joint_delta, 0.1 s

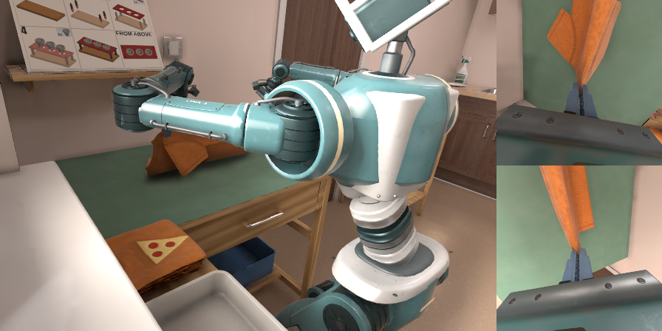R joints 92 33 -86 72 77 -75 -56, 647 -193 193, 40 5 -92, 91 10 40, 3. L joints 92 43 -87 89 72 -81 -37, 595 238 193, 40 5 -91, -91 -10 -40, 5. Torso joints 354. Base. Camera -337 637 516, 72 -57 -39, -60 -80 7

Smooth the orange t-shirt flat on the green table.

R485539496576474518545497 L486524494555473511536502
